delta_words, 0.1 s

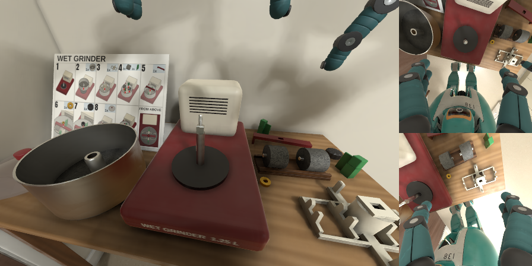R 228 8 149, -1 100 0, 90 1 -44, 126, tips 0 -74 146, 12 73 147, -12 73 147. L 5 -43 176, 0 100 0, 100 0 4, 126, tips 0 74 146, 12 -73 147, -12 -73 147. Base. Head -2 32. Camera 276, 0 53 85, 100 0 0

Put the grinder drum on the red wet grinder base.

R left 42 down 5 away 6 ccw 2 close 18t500511500i500488500m500488500 L left 35 down 18 away 8 cw 1 close 19t500489500i500511500m500511500 B500500500
